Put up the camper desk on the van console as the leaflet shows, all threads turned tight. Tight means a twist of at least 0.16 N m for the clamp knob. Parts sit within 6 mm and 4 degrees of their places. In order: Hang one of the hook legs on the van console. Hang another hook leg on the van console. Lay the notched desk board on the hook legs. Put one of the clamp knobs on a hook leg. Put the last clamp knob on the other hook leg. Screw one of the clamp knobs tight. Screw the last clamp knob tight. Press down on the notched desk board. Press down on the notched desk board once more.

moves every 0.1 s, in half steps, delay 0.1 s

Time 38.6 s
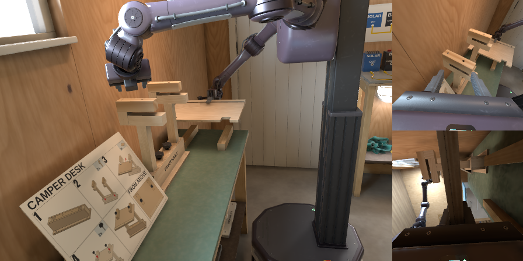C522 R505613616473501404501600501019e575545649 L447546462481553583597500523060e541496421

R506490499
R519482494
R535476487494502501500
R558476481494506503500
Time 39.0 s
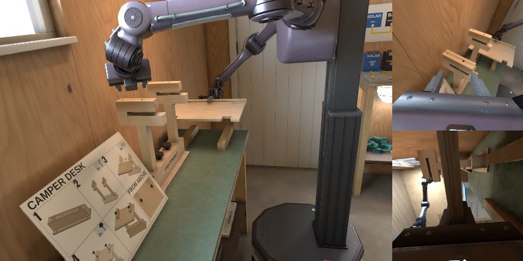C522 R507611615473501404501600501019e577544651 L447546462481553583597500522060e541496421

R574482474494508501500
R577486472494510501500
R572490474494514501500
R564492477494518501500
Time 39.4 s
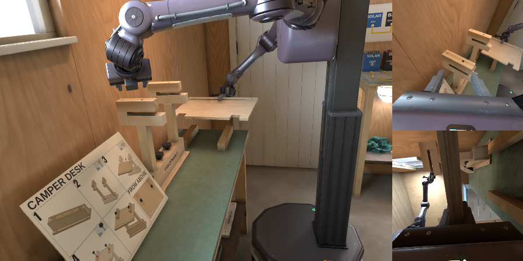C522 R522609610465501406500600501019e598543657 L448546462481553583597500522060e541496421

R550490484494522501500
R535490491494526503500e579490493
R527492494494528503500e569488490
R526492496494530503500e570496480
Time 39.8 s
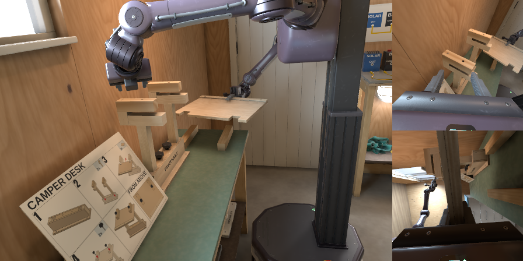C522 R531608607446500416501600500019e620542657 L448546462481553583597500522060e540496421

R531494495496530504500e566498476
R537496493496526504500e560496475
R535496493496518504500e546498478
R529496494496512504500e534498483
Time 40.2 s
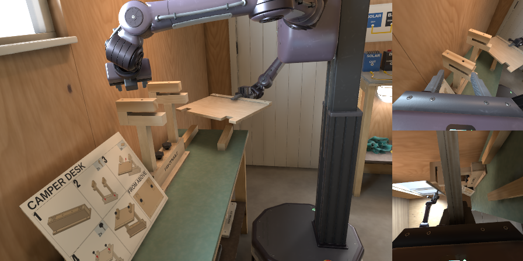C522 R537608606430500429501600500019e635540652 L447546462481553583597500522060e540495421

R516494495496506504500e519500490
R508496499e506504495
R502494500495500506500e502504496
Re500506496
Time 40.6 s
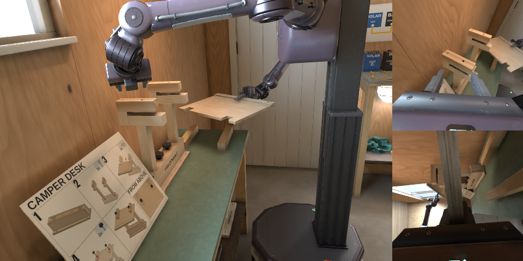C522 R541609606425501433501600499019e640539650 L447546462481553583597500522060e540496422

R502494498497500506500
hold
hold
B498502500
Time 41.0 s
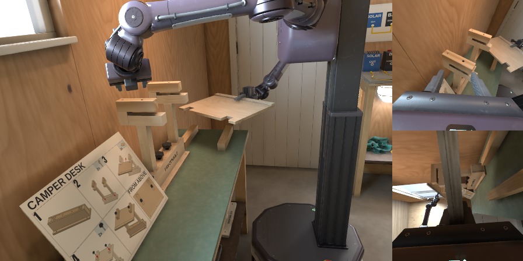C522 R541608606425500434500600500019e639539650 L447546462481553583597500523060e540496421

B494508500
B489515501
B483523501
B477529502
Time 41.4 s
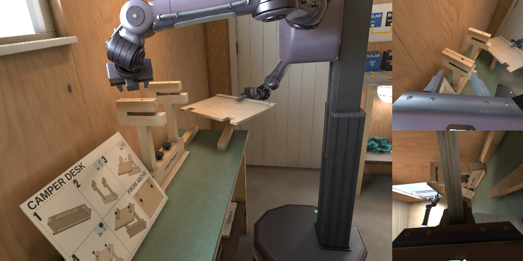C522 R543609601425500434500600499019e641539647 L450546458481554582597500523060e542496418

R505492492 B473535502
B469540502
B466545502
B464548502
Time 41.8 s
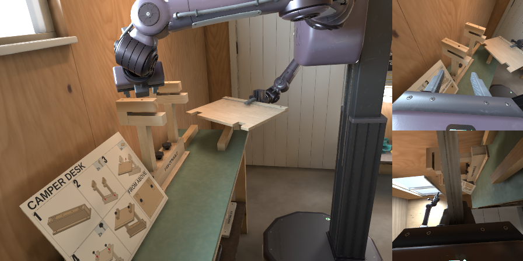C522 R552609582426500433500600500019e649539630 L460546438480553582597500523060e551496400

B462551502
B460552503
B458554503
B458554503
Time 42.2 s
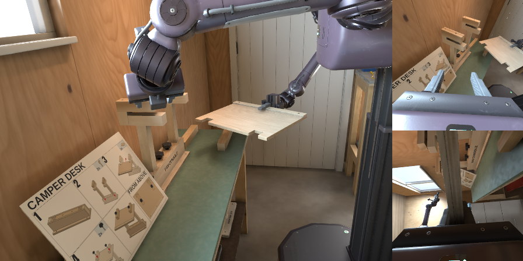C522 R563609555426500432500600500019e660539605 L472546410480553582597500524060e564496374

B459553502
B461551502
B464548502
B466544502
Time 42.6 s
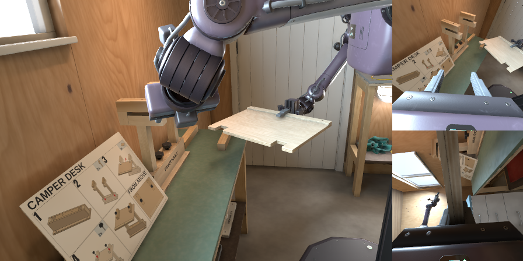C522 R577608528427500432500600500019e673539578 L487546382479553582597500525060e578496347

B469540502
B473535502
B478529502
B483523501
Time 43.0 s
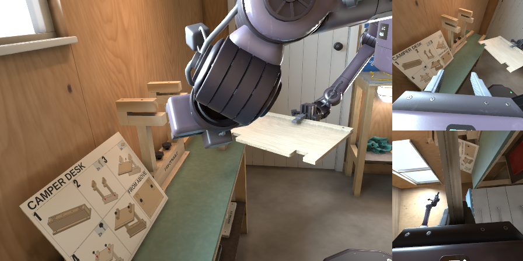C522 R586608508427500431500600500019e682539558 L497546362479553582597500525060e589496327

B488517501
B493509500
hold
hold
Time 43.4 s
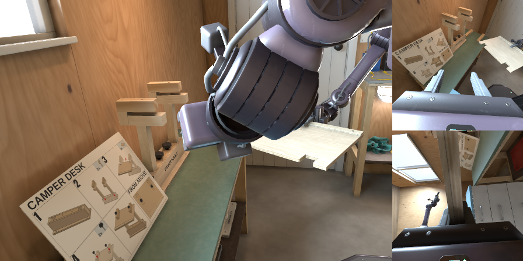C522 R589608501427500431500600500019e686539549 L500546355479553582597500525060e594496318

hold
hold
hold
hold
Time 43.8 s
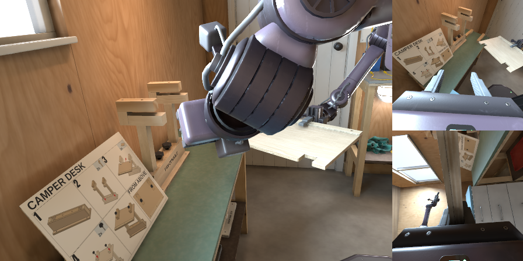C522 R589609502427500431500600500019e686539550 L500546356479553582597500525060e594496318

hold
hold
hold
R492490501496506504500
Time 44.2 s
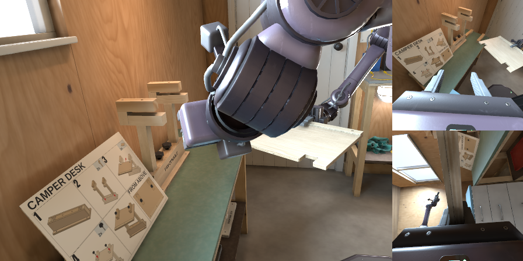C522 R589608502427500431500600500019e686539550 L500546355479553582597500525060e594496318

R478480500496514504500
R466468499495522506500
R458462498495526506500
R448454500497530506500
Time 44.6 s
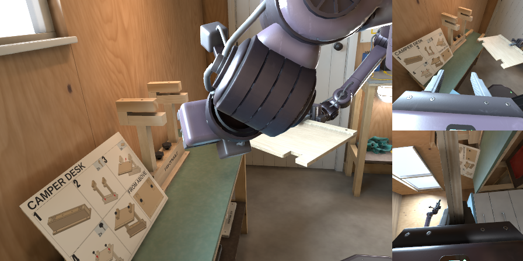C522 R583605502419500442500600499019e689540547 L500546356479553582597500525060e594496318

R442450501497532506500
R438448503495534506500
R436450502495534506500
R434448502497534506500
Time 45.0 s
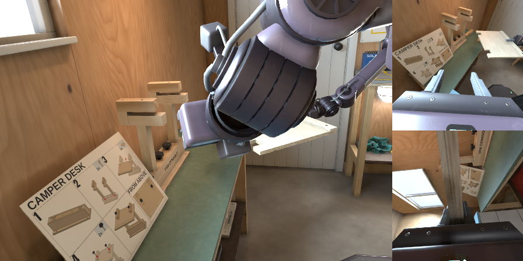C522 R569595502406501466501600499019e694545540 L500546356479553582597500525060e594496318

R430448500497534508500
R424448497497534508500
R420446495497534508500
R416444493499532508500
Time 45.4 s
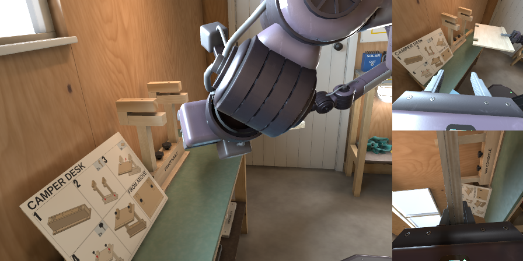C522 R552586502400501494501600499019e692557529 L500546355479553582597500525060e594496318

R414444491499532508500
R422450491499528506500
R434458492499524506500
R454470496499516508500
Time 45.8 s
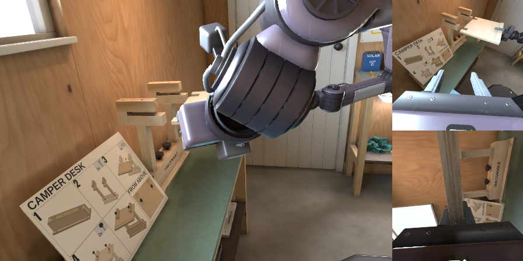C522 R534576501402502520501600498019e678573511 L500546355479553582597500525060e594496318

R472480498501510508500
R488488499
R500490500501502506500
hold
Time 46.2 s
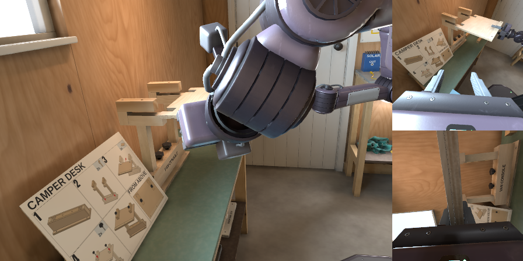C522 R529574501404501527500600498019e669577503 L500546355479553582597500525060e594496317

R502492500
R502492500503498506500
R502494500
R498494502503500506500
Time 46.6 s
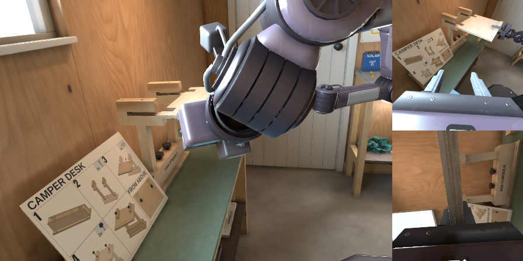C522 R529574501404500527500600499019e669577503 L500546355479553582597500525060e594496318

R492490503
R483488507503502506500
R475490510
R469492511
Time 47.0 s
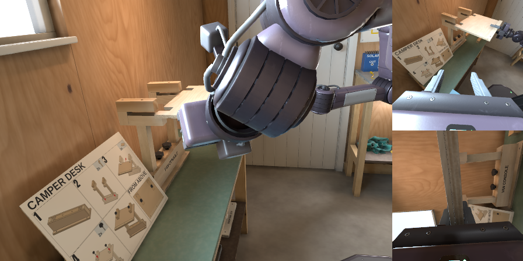C522 R525573501404499528499600501019e666578503 L500546355479553582597500525060e594496318

R469492511
R475494510
R479494508
R485498507
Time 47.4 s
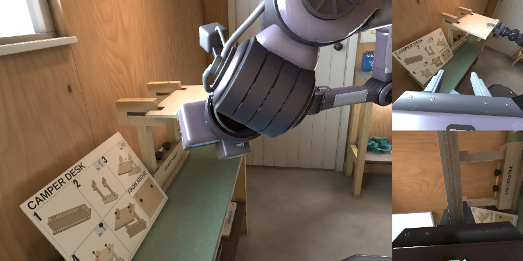C522 R518573503404499528499600501019e659578502 L500546355479553582597500525060e594496318

R492500505
R496504504
R496504504
R494502503
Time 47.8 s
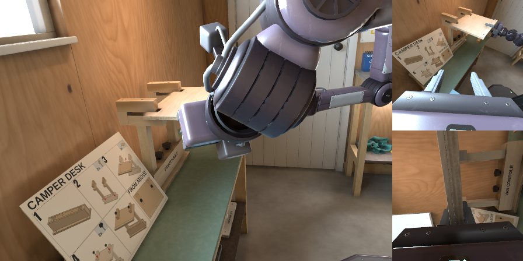C522 R515575504404499528499600501019e657579502 L500546355479553582597500525060e594496317

R490498505504500504500
R485494507504500502500
R483494509
R475492510
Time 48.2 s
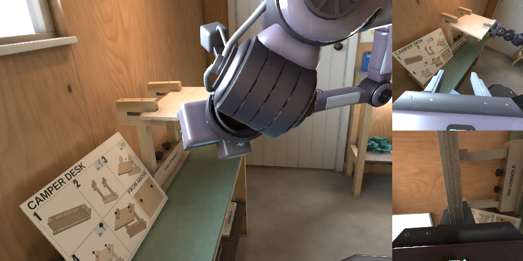C522 R512575505404498527498600501019e654579503 L500546355479553582597500525060e594496317

R465492513502500502500
R448490522
R435492535
R428494544
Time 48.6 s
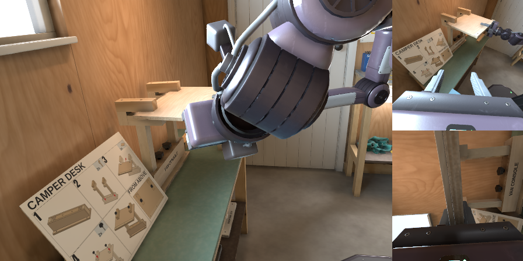C522 R507574503404499528500600501019e648579501 L502546354478553582597500526060e594496318

R432498544502500502500
R450496524
R469494509
R473496506
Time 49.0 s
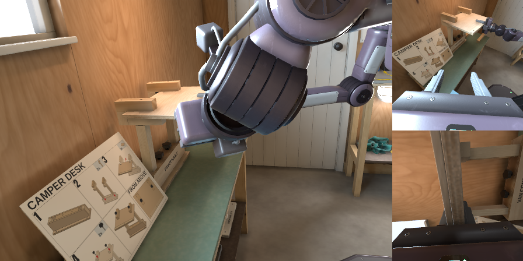C522 R494574511404500527500600500019e637577503 L499546357479553582597500525060e593495318

R473496510
R471498512
R471498512504502504500
R479496506
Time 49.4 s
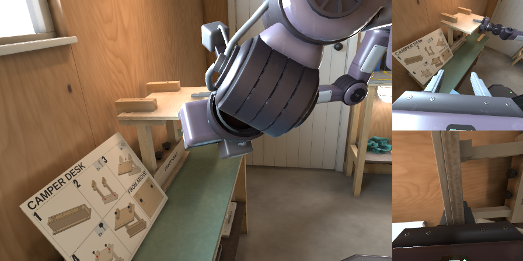C522 R488574512404500527500600500019e631575503 L500546355479553582597500525060e594496318

R488496505
R494494501
R500494502
R508494501
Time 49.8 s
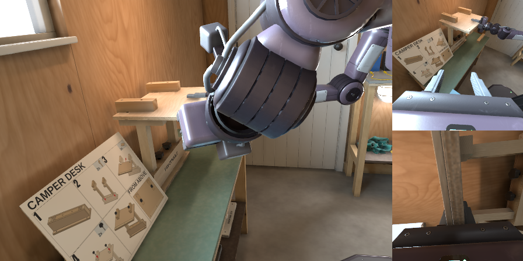C522 R485574513404500527501600500019e628574502 L500546355479553582597500525060e594496317

R516494497
R516494497
hold
R506494501
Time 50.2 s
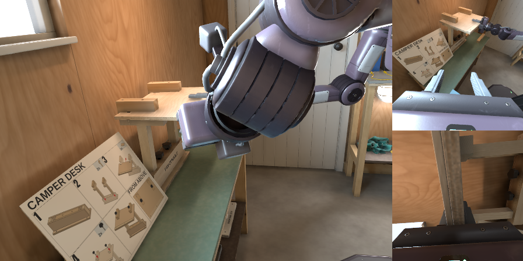C522 R487574512404500527500600501019e630575503 L500546355479553582597500525060e594496317

R504494500504500504500
hold
hold
R500492504
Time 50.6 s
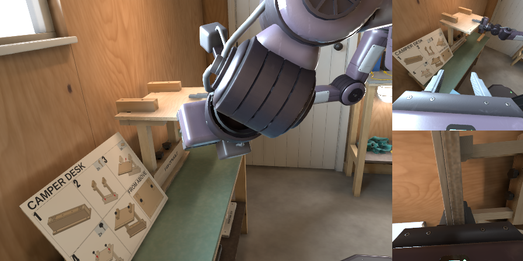C522 R487574512404500527500600501019e630575502 L500546355479553582597500525060e594496317

R494492503
R492494505506500505500
R492494505505500506500
R489494507
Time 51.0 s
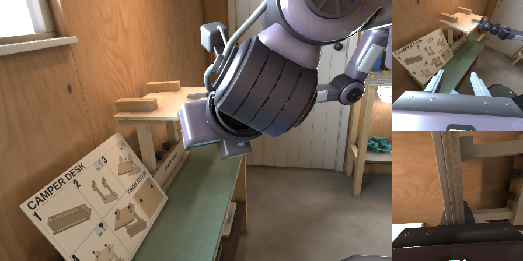C522 R485574512404501528501600501019e628574502 L500546355479553582597500525060e594496317

R487496507
R487496507
R487494509
R487494509
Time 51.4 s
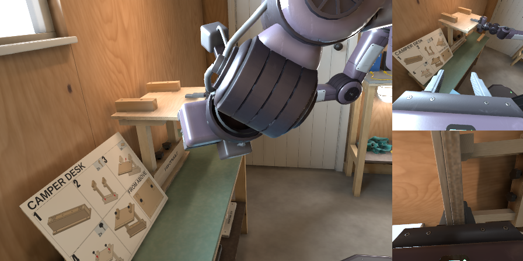C522 R483574513404501528501600501019e626573502 L500546355479553582597500525060e594496318

R489496507
R496496504
R502496500
R508496499
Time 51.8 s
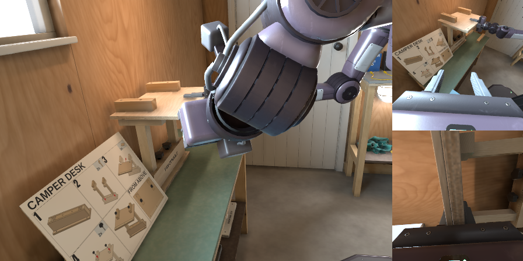C522 R482574514403500526501600500019e625573503 L500546356479553582597500525060e594496318

R510496497
R510494499
hold
hold
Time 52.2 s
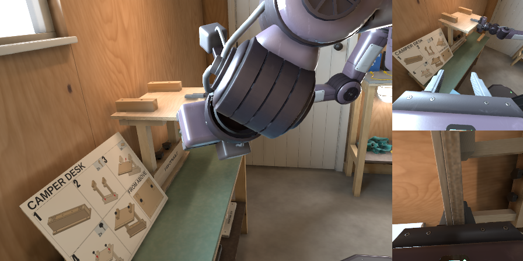C522 R483574513404499527499600501019e626573503 L500546355479553582597500525060e594496317

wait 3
R506490503
R506488503506502505500
hold
hold
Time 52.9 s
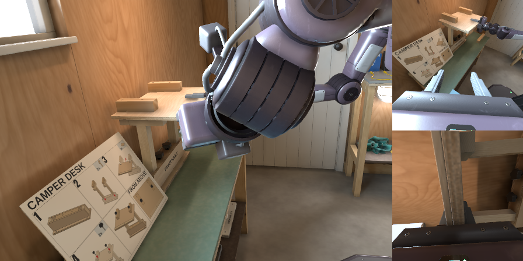C522 R483574513404500527500600501019e626573503 L500546355479553582597500525060e595496317

R506490503502500502527 L506496501
hold
hold
hold
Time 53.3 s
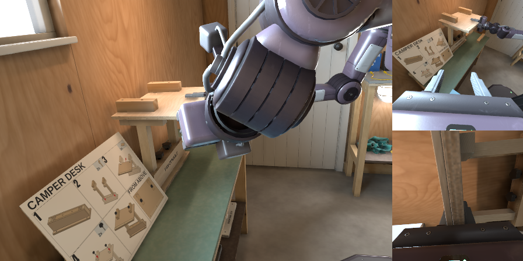C522 R483574514404501527501600500019e627573503 L500546355479553582597500525060e595496317

hold
hold
hold
hold
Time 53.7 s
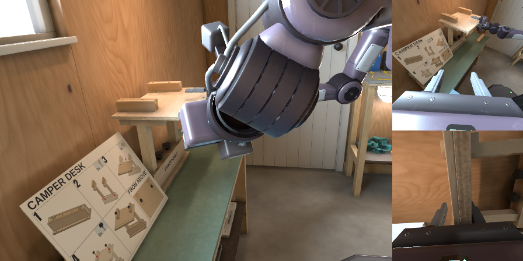C522 R484573513404499527499600502046e626573503 L500546355479553582597500525060e595496317

R504502502 L504500504500500500492
R524500496 L507510517
R547500488 L511524533
R563500485 L514540551500498500500
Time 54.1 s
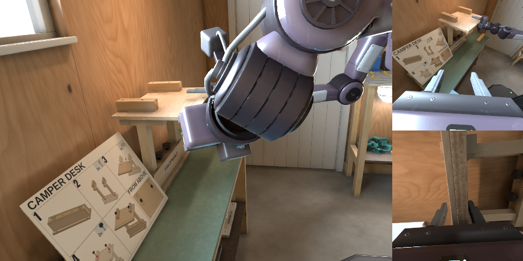C522 R487573512404499527499600502046e628574503 L500548358479553582597500525060e595496317

R570500484 L516554566
R572500482e561514493 L516562574502494500500
R570502482500500500506 L514564575502490500500
R556510481510498495500 L514564575502488498500
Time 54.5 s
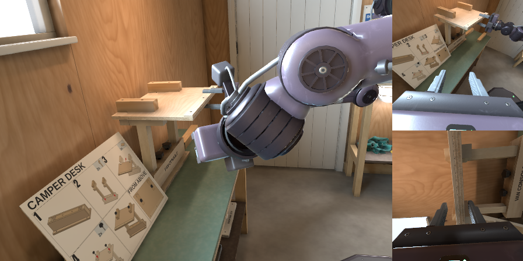C522 R502573508404499527499600502046e642578503 L503561372477553582596499528052e598502315

R540522479521494490500 L516562576502486498500
R528536476527492488500 L513564577502484500500
R523548472531490487500 L512564575504484500500
R519550469531490487500 L514566575504482500500
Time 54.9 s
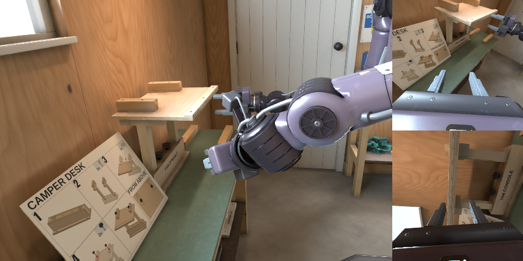C522 R510580503403502523506598518052e651578506 L506575389469552580592497538052e599507314

R519552469531490487500 L514566575504480502500
R517548471533490487500 L514564575504478502500
R514544473533488487500 L514564573506476503500e466532527
R512540475533488489500 L512564573506474505500
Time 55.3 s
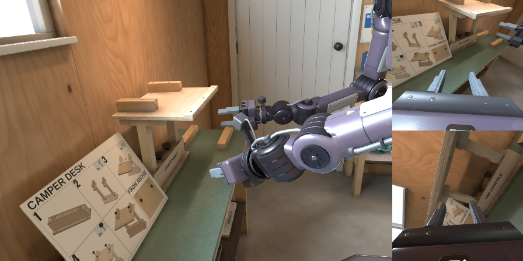C522 R513591496402508516514589543052e653577509 L508590405456549576585496552052e595514317

R512536477531486489500 L510564573505472506500
R512532479531486489500 L512564573505472508500
R510530481531486491500 L512562571505472508500
R508526483533486491500 L512562571505472510500
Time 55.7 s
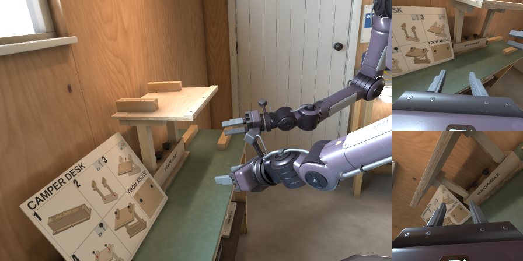C522 R516599491401513508515574565052e653576514 L510604421439543567573497568052e587524325

R506524482533486491500 L512562571505472510500
R506524482533484493500 L514560571505474510500
R507524485531484493500 L512556567505476510500
R505524484531484493500 L511544553503482510500
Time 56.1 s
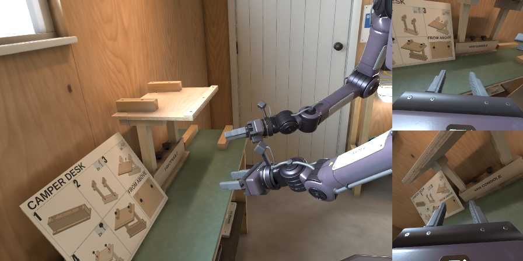C522 R516605487402518501511554583052e651574518 L512618436424535555558498581052e583542341

R506524480531482493500 L509530537501488506500
R506526480533482495500 L504516518
R504528480533482495500 L501504506500498502500
R504532478531482495500
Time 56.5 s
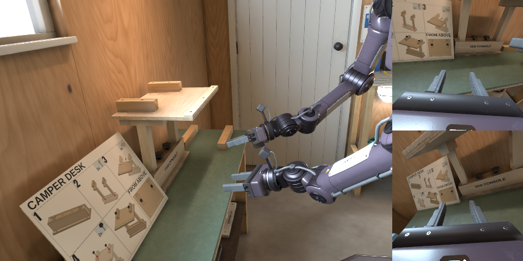C522 R517611483403524493501532595052e648572522 L513624443419532549552500586052e584553353

R506536476530482497500
R508540475530480497500
R506538476528482498500
R506530480522486498500
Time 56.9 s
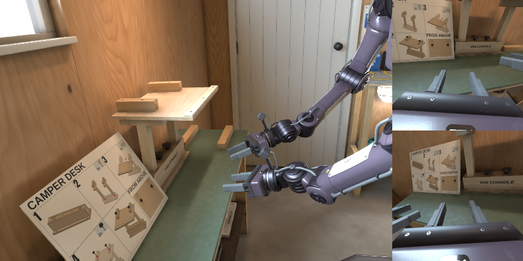C522 R518620478405529486488509599052e645571524 L513624443419531549551500586052e584553353

R507522485516488499500
hold
R502502498502498500500
hold
